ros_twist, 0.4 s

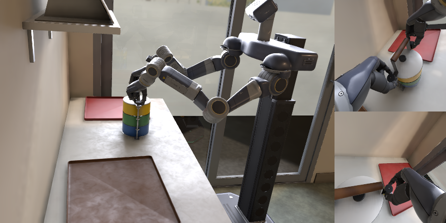R 611 -164 196, 17 20 -96, 75 -66 0, 11, tips 14 30 124, 15 66 125, 7 44 63, -10 41 57, -22 41 52. L 625 1 195, -18 -19 -97, -75 66 1, 11, tips 17 -28 125, 15 -64 125, 6 -44 65, -9 -40 58, -21 -40 53. Base. Camera 888 1340 706, -27 -89 -37, -96 26 9

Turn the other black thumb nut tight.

right_twist: {linear: {x: 0.003, y: 0.001, z: -0.001}, angular: {x: 0.00, y: 0.01, z: 1.17}}
right_gripper: {position: 0.013}
right_thumb: {thumb_x: -0.004, thumb_y: -0.018, thumb_z: 0.003}
right_index: {index_x: -0.001, index_y: 0.019, index_z: 0.003}
right_middle: {middle_x: 0.000, middle_y: -0.003, middle_z: 0.001}
right_ring: {ring_x: 0.000, ring_y: 0.000, ring_z: 0.004}
right_little: {little_x: 0.000, little_y: 0.000, little_z: 0.000}
left_twist: {linear: {x: -0.001, y: 0.002, z: -0.001}, angular: {x: 0.01, y: 0.00, z: 1.17}}
left_gripper: {position: 0.017}
left_thumb: {thumb_x: 0.001, thumb_y: 0.026, thumb_z: 0.004}
left_index: {index_x: -0.002, index_y: -0.021, index_z: 0.003}
left_middle: {middle_x: 0.000, middle_y: 0.000, middle_z: 0.004}
left_ring: {ring_x: 0.000, ring_y: 0.000, ring_z: 0.000}
left_little: {little_x: -0.001, little_y: 0.000, little_z: 0.003}
cmd_vel: {linear: {x: 0.000, y: 0.000}, angular: {z: 0.000}}
